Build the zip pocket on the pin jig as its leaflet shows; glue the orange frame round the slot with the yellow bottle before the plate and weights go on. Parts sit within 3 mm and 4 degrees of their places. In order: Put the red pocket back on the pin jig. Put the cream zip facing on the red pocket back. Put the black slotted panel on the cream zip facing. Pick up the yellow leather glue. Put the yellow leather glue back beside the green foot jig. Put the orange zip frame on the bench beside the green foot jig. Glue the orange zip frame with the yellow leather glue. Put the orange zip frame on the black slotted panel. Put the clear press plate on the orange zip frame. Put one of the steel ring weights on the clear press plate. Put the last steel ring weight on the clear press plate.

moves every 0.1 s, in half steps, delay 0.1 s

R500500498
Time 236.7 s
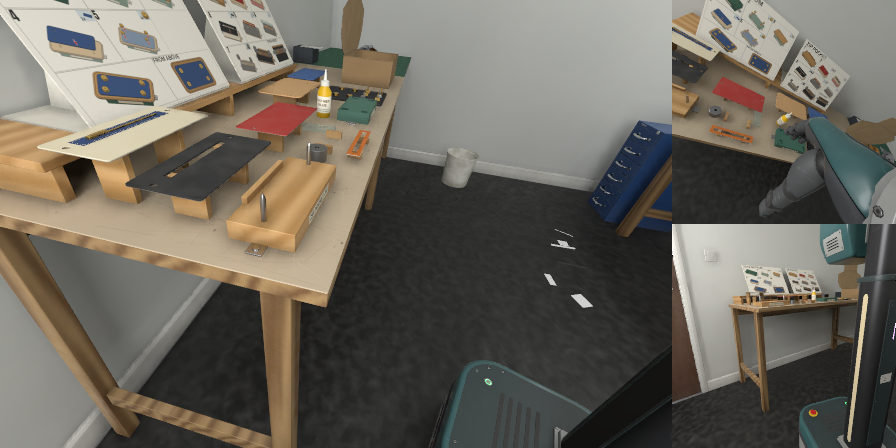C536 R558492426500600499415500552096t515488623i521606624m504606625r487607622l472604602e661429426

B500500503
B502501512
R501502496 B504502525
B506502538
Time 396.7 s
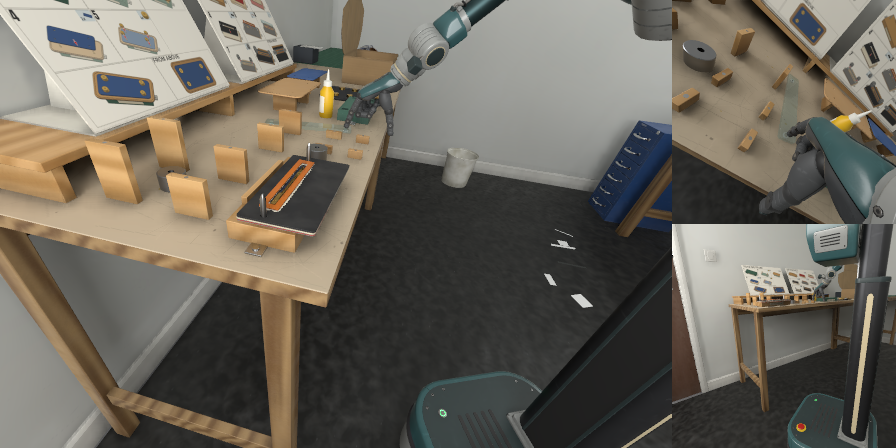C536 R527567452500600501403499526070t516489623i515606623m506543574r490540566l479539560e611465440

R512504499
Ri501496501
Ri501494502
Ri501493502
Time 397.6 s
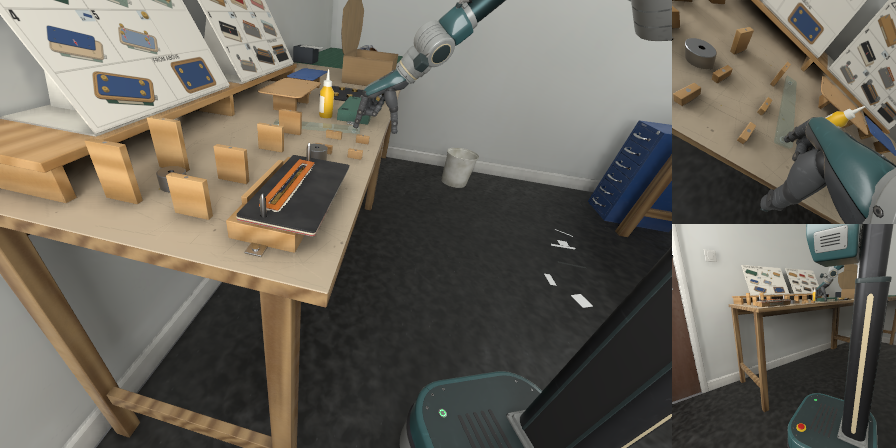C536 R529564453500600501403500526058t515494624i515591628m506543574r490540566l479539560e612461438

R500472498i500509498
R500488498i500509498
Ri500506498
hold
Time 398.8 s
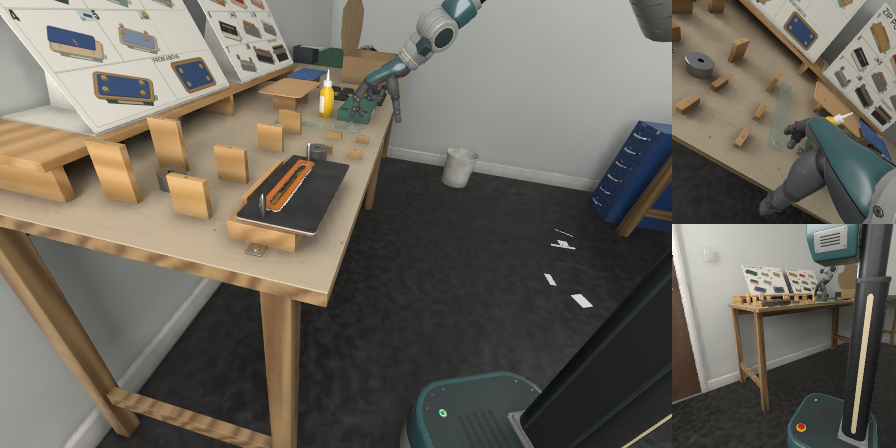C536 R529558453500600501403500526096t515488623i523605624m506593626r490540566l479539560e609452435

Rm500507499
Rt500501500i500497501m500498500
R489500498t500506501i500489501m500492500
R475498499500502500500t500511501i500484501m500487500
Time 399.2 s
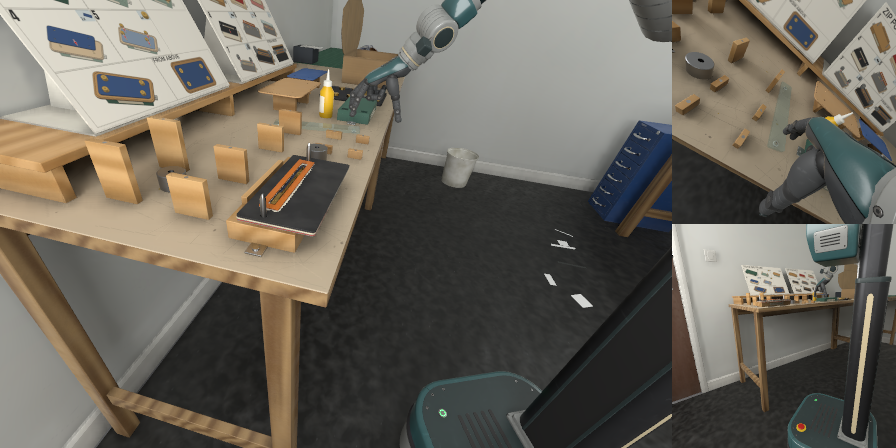C536 R529558453500600501403500526096t515489623i524604625m506604625r490540566l479539560e609452435

R463498498500512500500t500515501i500487500m500487500
R459498499500528500500t500513500i500488500m500487500e513552520
R457494501500540502500t500512500i500494500m500488500
R451494503502550502500t500506500i500494500m500495500
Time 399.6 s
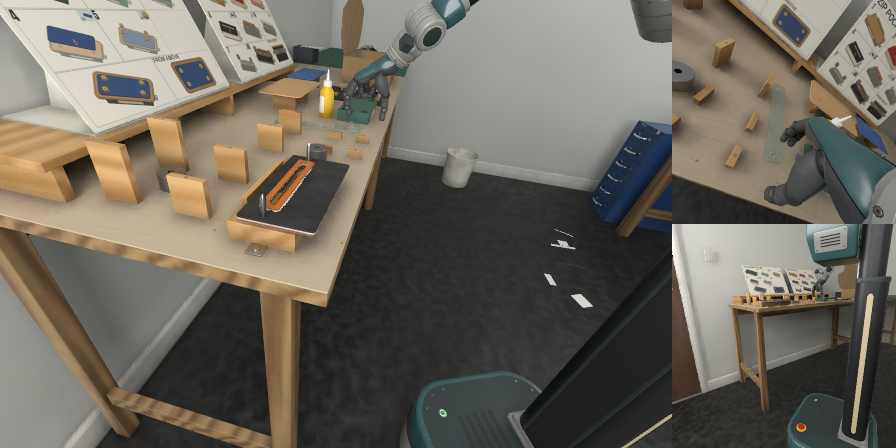C536 R521557453501600501408500538066t515505624i524586625m506587625r490540566l479539560e609458437

R446492504502556502500t500506500i500496500m500496500
R442492505502558502500t500501500i500499500m500500501
R444492504502560502500t500506500i500498500m500497500r500500499l500500499
R445494502502560502500t500502500m500498500r500500501l500501500
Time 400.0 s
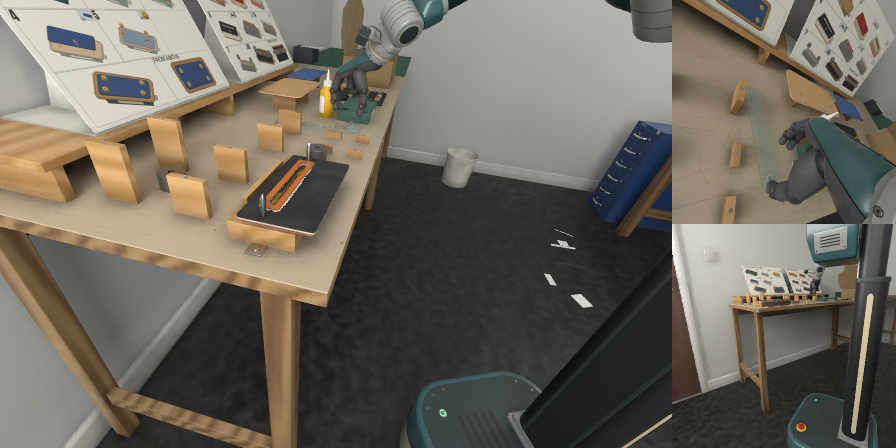C536 R510556454500600501429499571056t515511624i524582625m506582625r490540566l479539560e604469442

R445494502500560502500t500505500i500497500m500497500r500501500
R445494502500558502500t501510499i499494500m500494499r500501498l500501498
R446494504502558500500t500499500i499500500m500501500r499500500l500499500
R448494503502556500500t500497500i500502500m500502500r500499501
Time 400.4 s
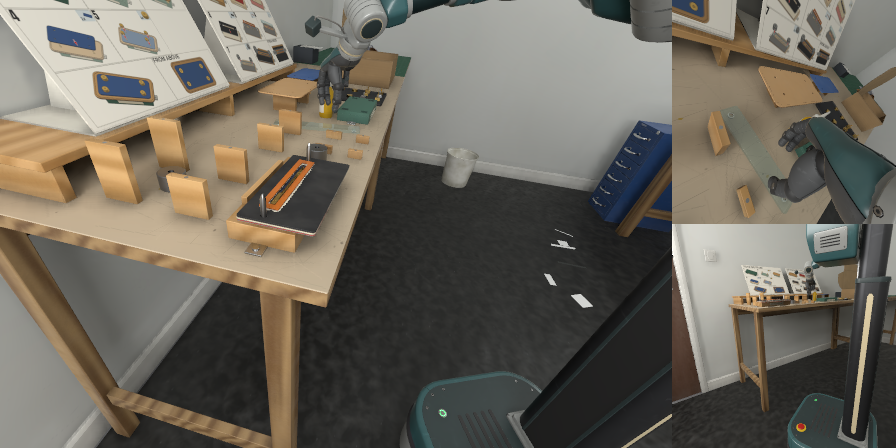C536 R499554455499600501465499594043t515519624i523577625m506577625r490541565l479540558e589482443

R451494503502552500500l500500501
R465496500502540500500
R479498498502526500500
R492498500500512502500
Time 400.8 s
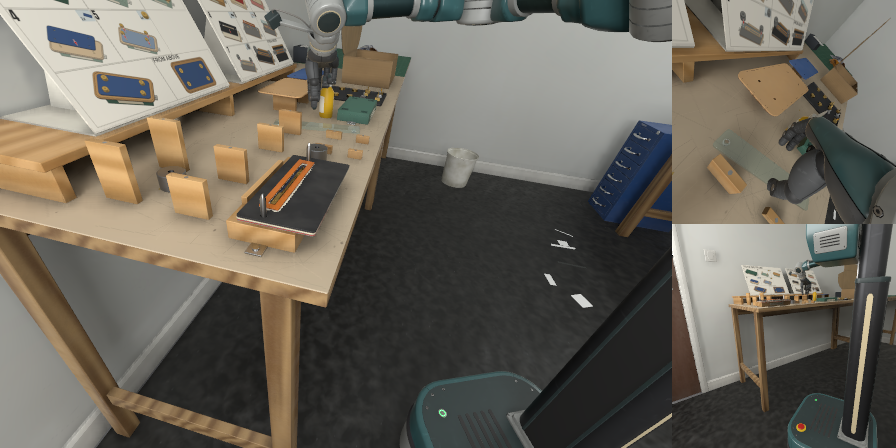C536 R490553456500600501498499600051t515514624i524580625m506580625r490540566l478539559e573494440

R498498500500504502500
R502500500
hold
hold
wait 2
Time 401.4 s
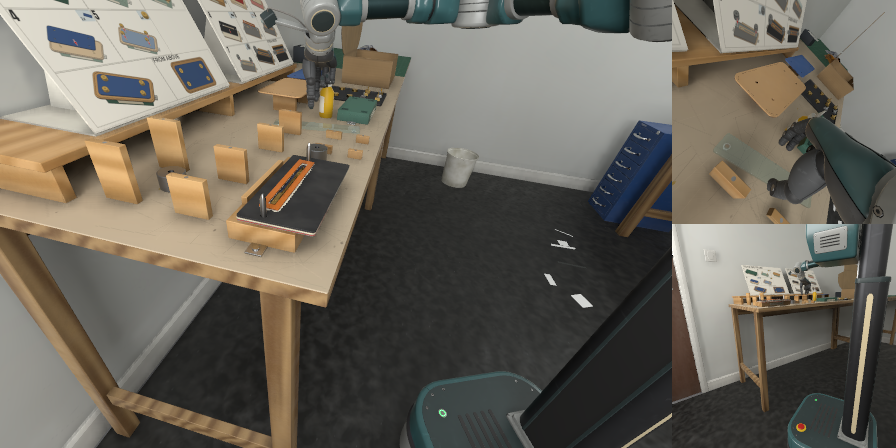C536 R489553456500600501501499600052t515513624i524580625m506580625r490540566l478539559e571496439

hold
R502500500
R504500501
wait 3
R505514497
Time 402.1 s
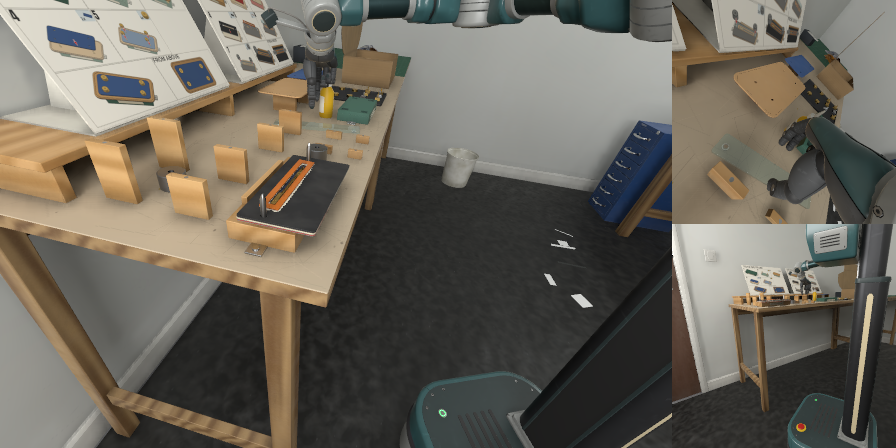C536 R489553456500600501501499600052t515513624i524580625m506580625r490540566l478539559e571496440

R509530496
R512546497502502500500
R512550497
R508546498
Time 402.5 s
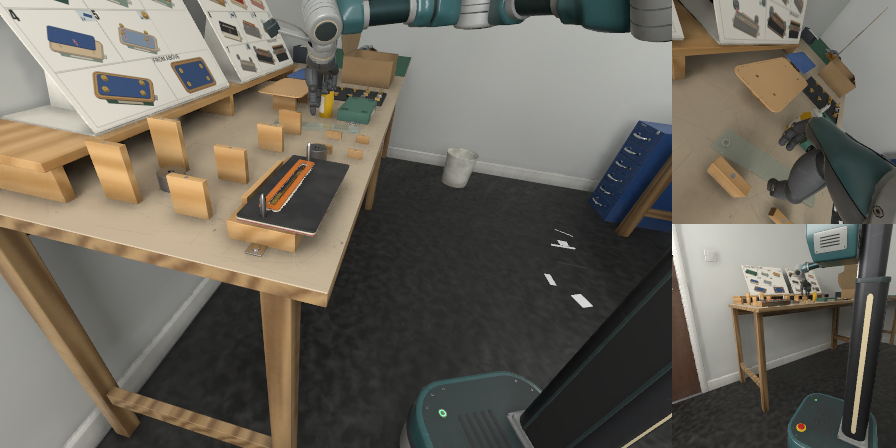C536 R490558456500600502502498600052t515513624i524580625m506580625r490540566l478539559e572496440

R506534499
R504528499500502500500
R504526499
hold
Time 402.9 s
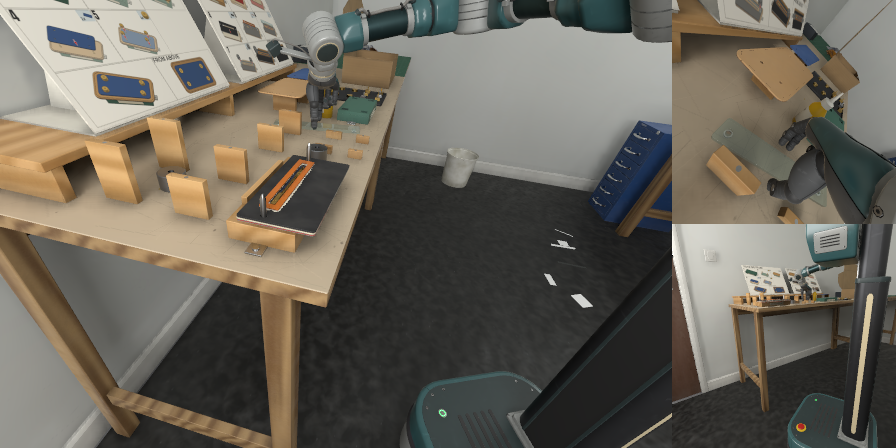C536 R491566456500600502503498600052t515513624i524580625m506580625r490540566l478539559e571498439

R502506498
hold
hold
Rt500506500i500494500m500495500
Rt500512500i500489500m500489500
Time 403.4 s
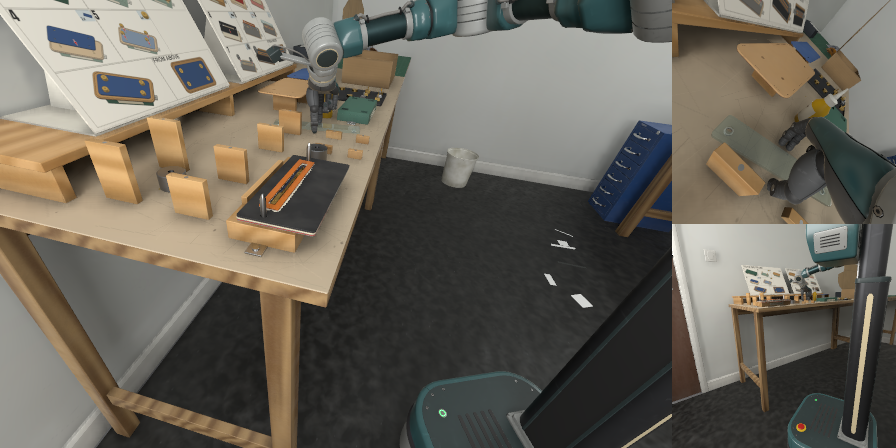C536 R491568456500600502503498600051t515514624i524580625m506580625r490540566l478539559e570499439

Rt500513500i500488500m500488500
Rt500502500i500499500m500499500
Rt501506499i500500499m500500499r500501498l501500499
Rt501513497i499497499m500497498r500500497l501500497
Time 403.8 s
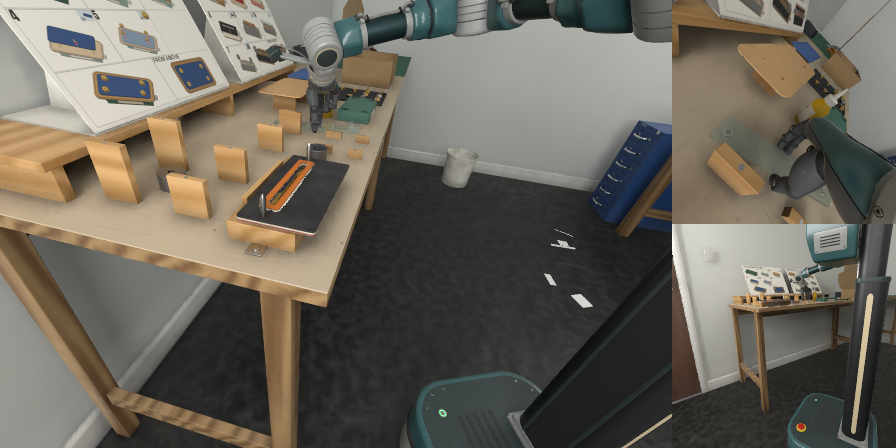C536 R491568456500600502503498600038t515520625i524573626m506573625r490540566l478540559e570499439

Rt502516497i499493499m500494498
Rt501514497i499493499r500500497
Rt501516497i499490498m500491498r500500497l500500498
Rr500500497l500500498
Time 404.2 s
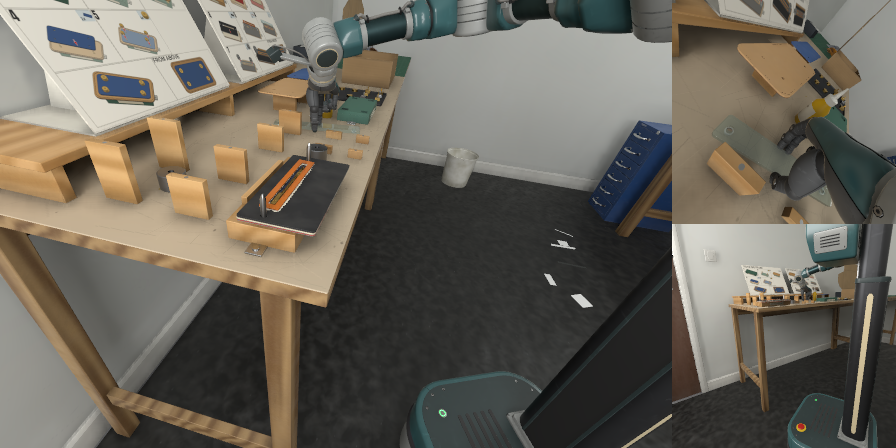C536 R491568456500600502503498600035t515522624i524573625m506573625r490540563l479540556e570499439

Rr500500497l501501498
Rr500500497l501501498
hold
R502494500r500501498l500500498
R503478505
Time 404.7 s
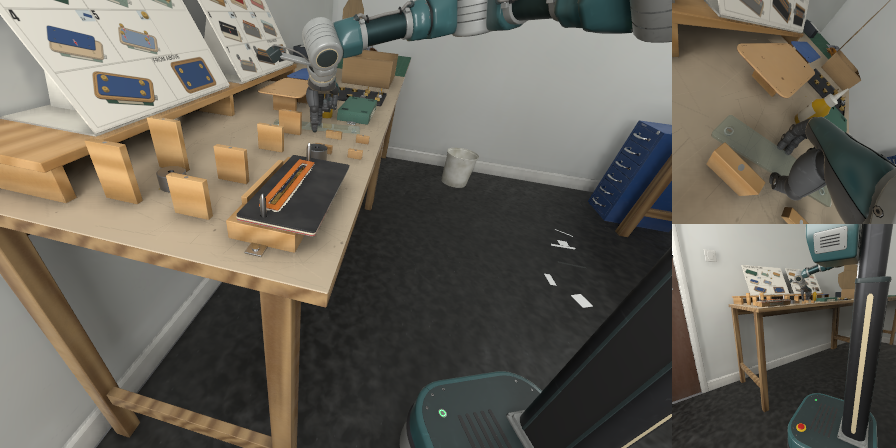C536 R491568456500600502503498600035t515522624i523572625m506572625r491540559l479541553e570499439

R507452513502496500500
R513426520500490500500t501517496r499501499l500501499
R515410505500482500500
R510406471500474500500
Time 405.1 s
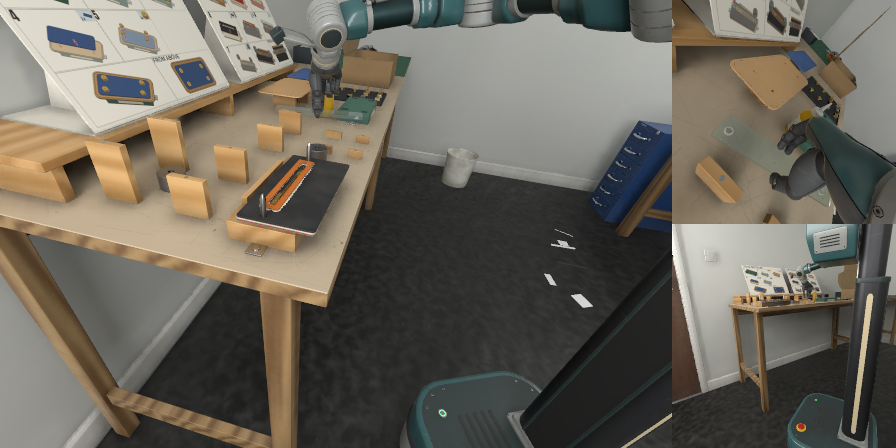C536 R493557459500600502498498600035t515522624i523572625m506572625r490541557l479541552e574495440

R504416436500468500500r500501499l500501499
R500430416500466500500
R498444406500466500500
R494454399500466500500
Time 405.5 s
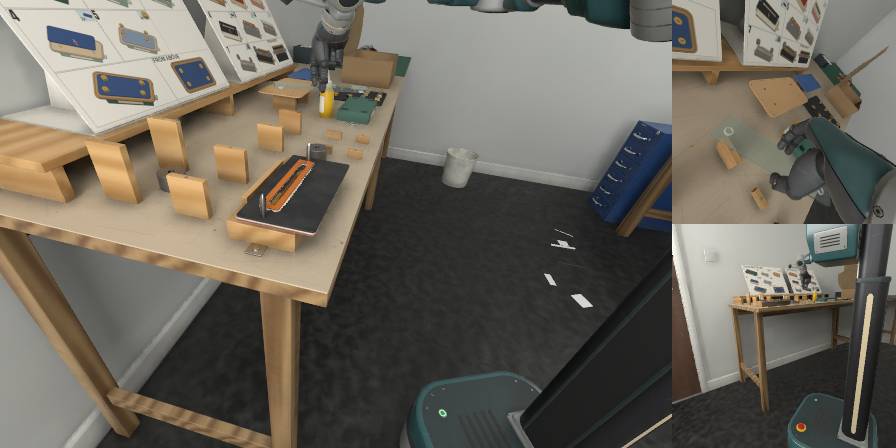C536 R493541446500600503476497597035t515522624i523572625m506572625r490542556l478542551e580489442

R493460395500464500500
R492466391500464500500
R492472391500466500500
R492478389498466500500
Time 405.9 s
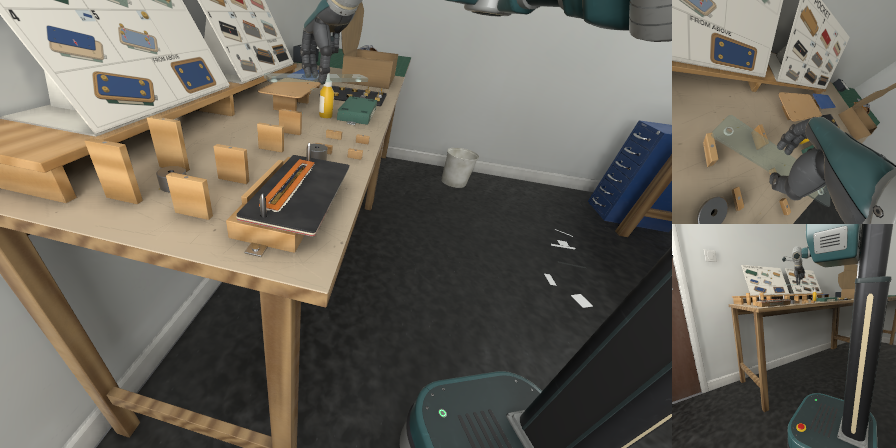C536 R492533424499600503452497588035t515522624i523572625m506572625r490542556l478542551e578490442

R492482389498466498500e459522489
R492486389500466498500e451520484
R489490388500466500500
R491498387500466500500
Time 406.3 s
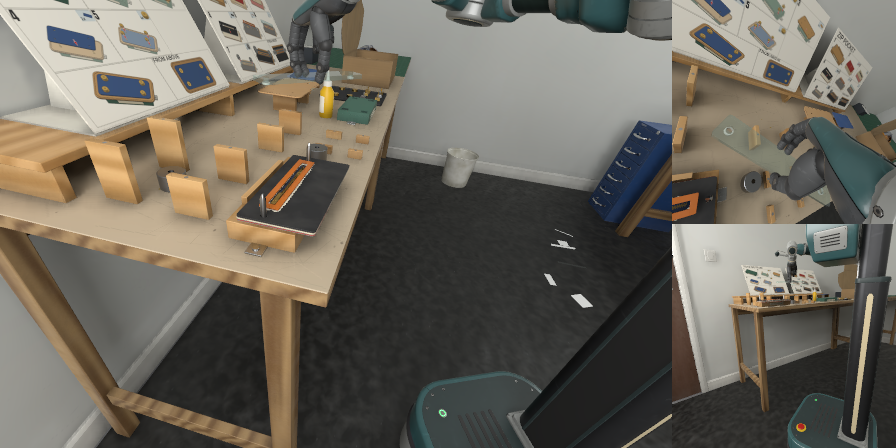C536 R490529401499600502432498573035t515522624i523572625m506572625r490542556l478542551e569495439

R492504389500464500500
R492510389500464500500
R492520389500466500500
R491530393500466500500
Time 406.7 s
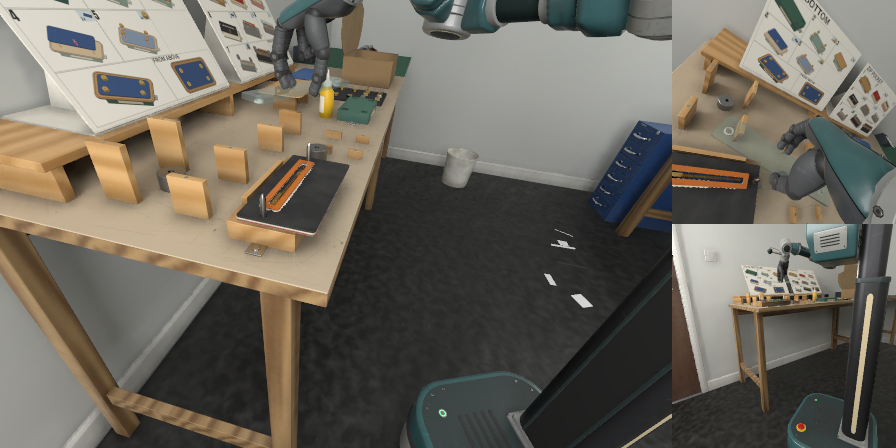C536 R488530378498600502416497554035t515522624i523572625m506572625r490542556l478542551e556501432

R493546403500466500500
R494564419500466500500
R498568443498472500500
R500558471498480500500
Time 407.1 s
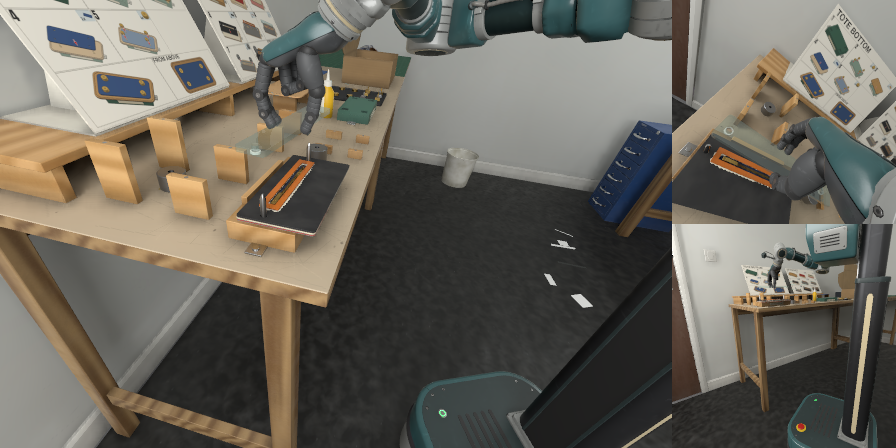C536 R486541360498600502405498532035t515522624i523572625m506572625r490542556l478542551e547508424

R502538489500488500500
R502518498500494500500
hold
hold
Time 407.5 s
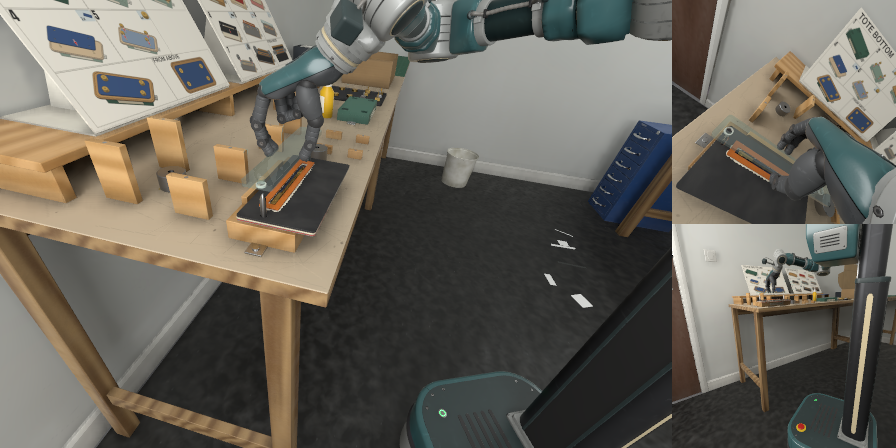C536 R486548357498600502403498525035t515522624i523572625m506572625r490542556l478542551e548512424

hold
hold
R502508502
R505518503502500498500
R504524501
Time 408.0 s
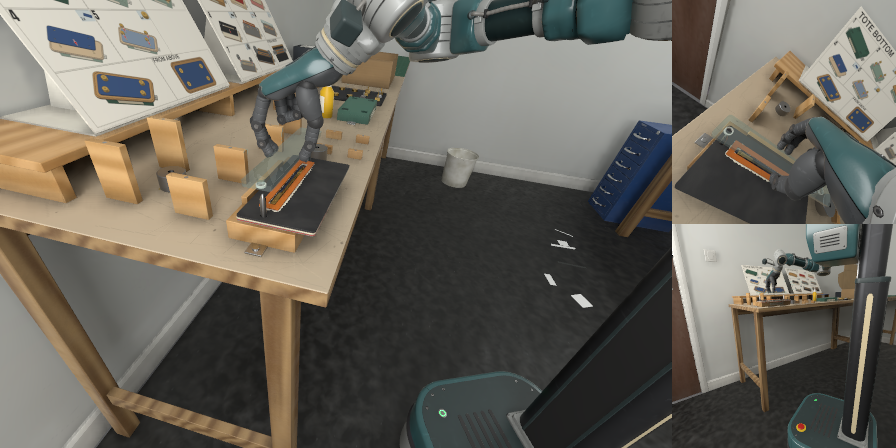C536 R486549358498600501403498525035t515522624i523572625m506572625r490542556l478542551e548512424

R502524500i500492499r500501499
R502524498e502500502
R502526500
R502528498
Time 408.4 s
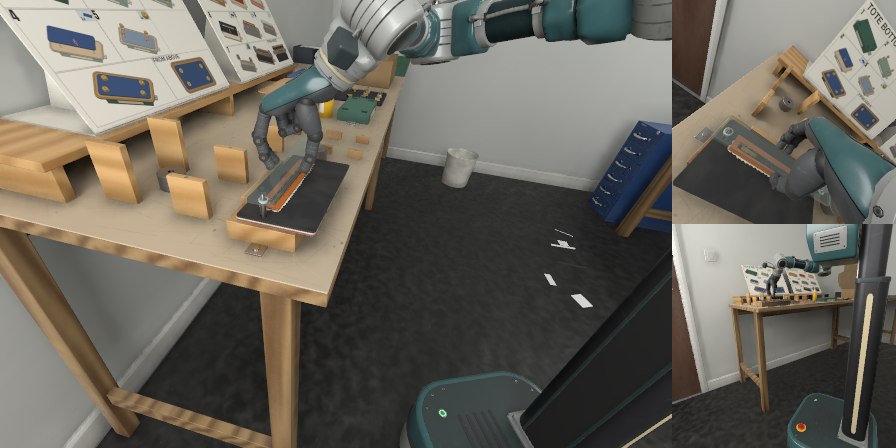C536 R486554358500600502403499525035t515522624i524572625m507572625r490543556l478542551e549513424

R504528499
R503518497
hold
hold
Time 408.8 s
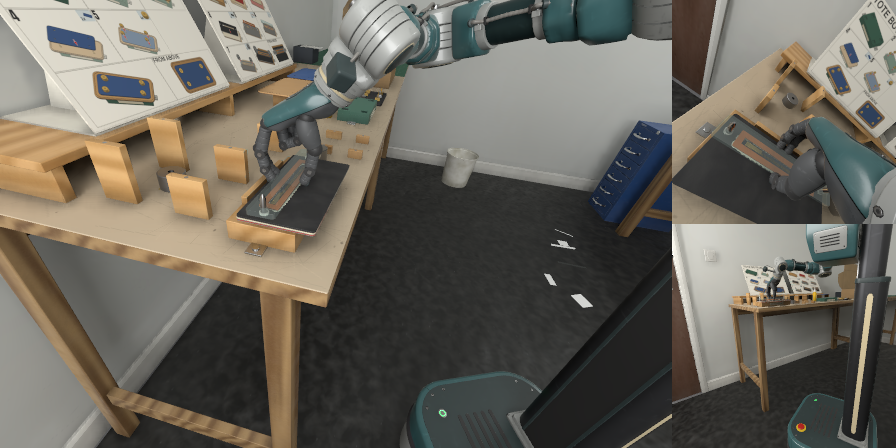C536 R486558358500600502403499525035t515522624i524572626m507572625r490543556l478542551e549514424

hold
R502498500t501509498i499496499m500496499
Rt500499500i500499500m500499500
R502496500i500501500m500501500
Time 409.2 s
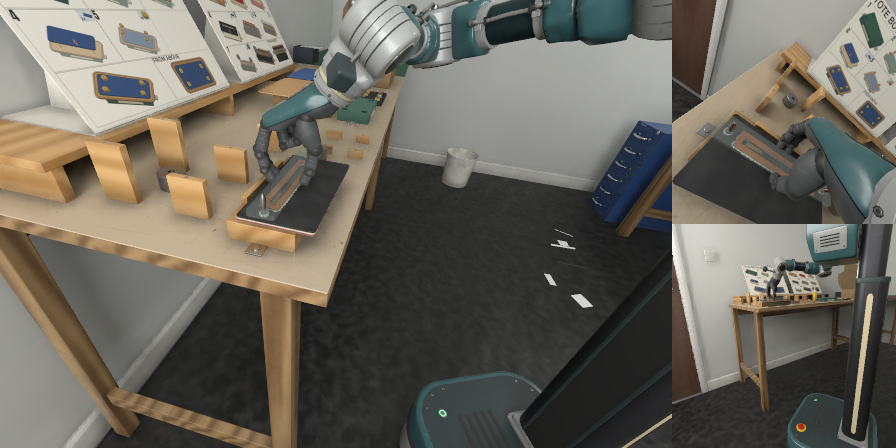C536 R486558358500600502403499525036t515521624i524572626m507572625r490543556l478542551e549514424

R502494498t500499500i500502500m500502500
R498482498t500499500i500503500m500503500
R488470501t500498500i500503500m500503500
R456470506504496501500t500492500i500508500m500508500r500499504l500498503
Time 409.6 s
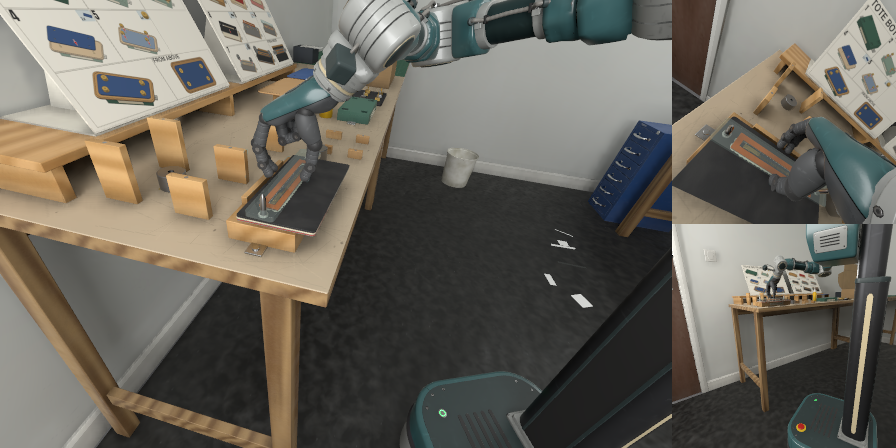C536 R485556358499600502403499525040t515519624i524575626m507575625r490543556l478542551e549513424

R422476509508492500500t500491500i500508500m500508500l500499503
R398484510510486498500r500498507l501498506
R392488510512484497500r500499504l500499504
R390492512514482499500l500500503e456492461
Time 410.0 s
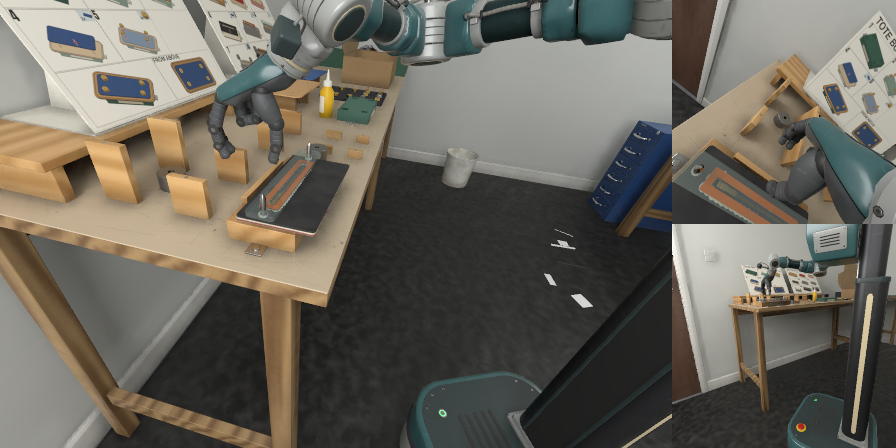C536 R468551361500600507402499518057t515511624i524583626m507583625r490541561l479540555e544513420

R392496512514482499500r500500502l500500502e453488455
R394502513514482499500
R402508510512482499500r500500502
R426516506511486502500r500500502l500500501
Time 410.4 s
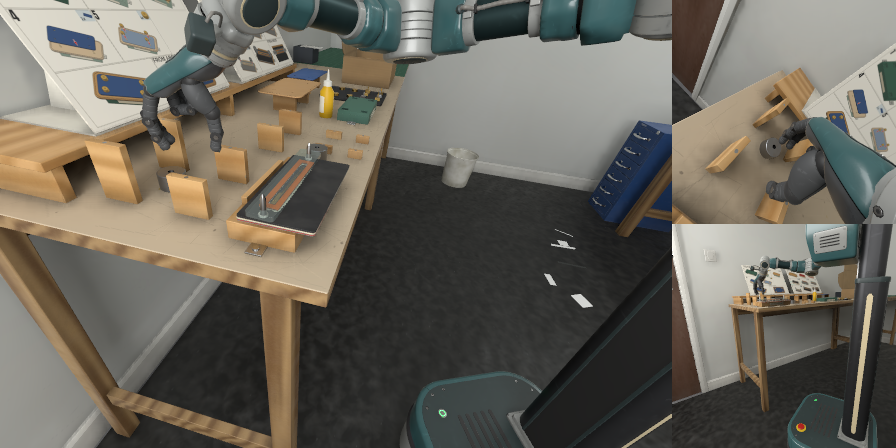C536 R446550364501599516400500505058t515510624i524583626m507583625r490541564l478540558e534511410

R454520504507490503500i499500500
R480514502504496501500
Rl501499501
hold
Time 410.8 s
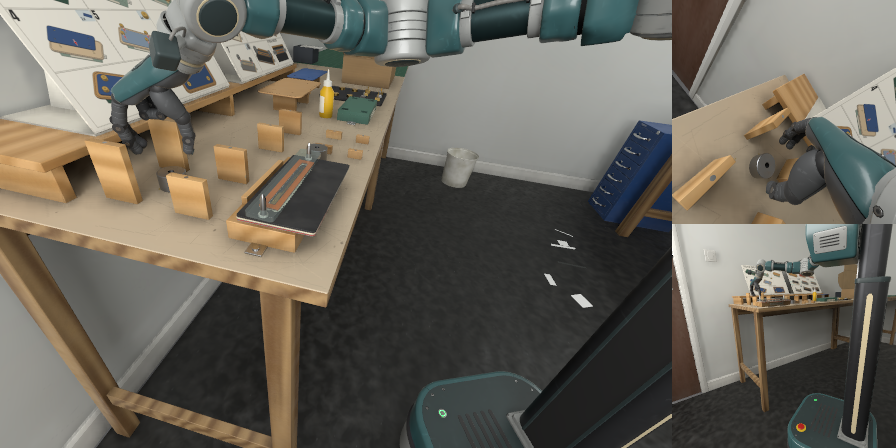C536 R437553365500598520400500500058t515510624i523583626m507583625r490541565l478540559e529512403

R504502499
hold
hold
hold
R502518500
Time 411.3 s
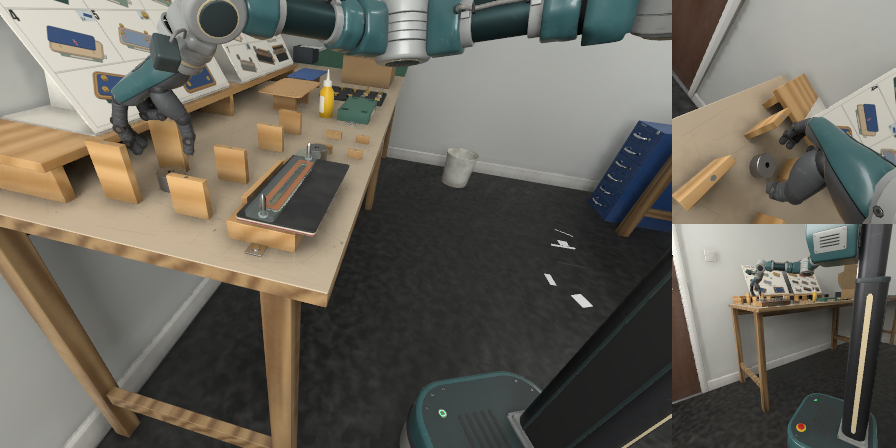C536 R437553365500598520400500500058t515510624i523583626m507583625r490541566l479539560e529512403

R500536502
R501550504
R501550506500498500500
R503548505
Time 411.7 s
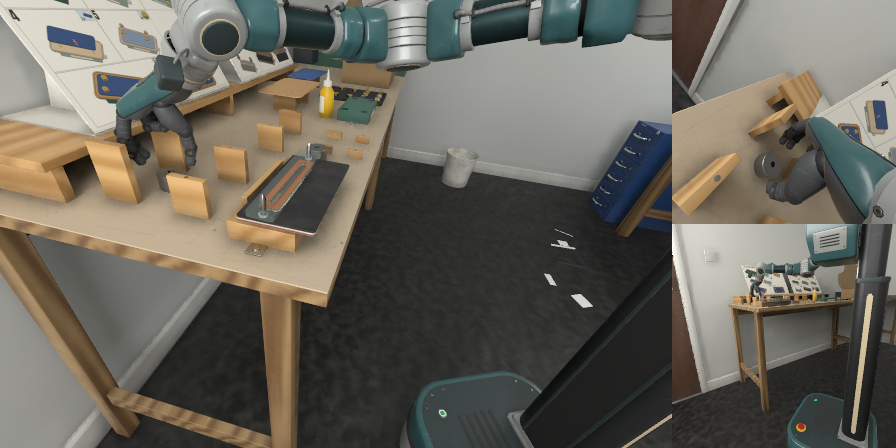C536 R437559365500598520400500500058t515510624i523583626m507583625r490541566l479539560e530514403

R501538506
R502522502
hold
hold
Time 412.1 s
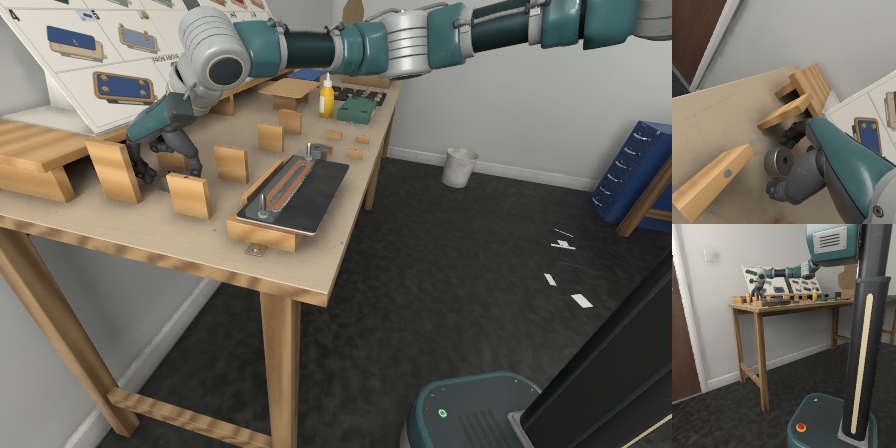C536 R437567367500598520400500499058t515510624i523583626m507583625r490541566l479539560e531517403

hold
Rt500506500i500495500m500494500
Rt500512500i500489500m500489500
Rt500512500i500489500m500488500
Rt500501500i500499500m500499500
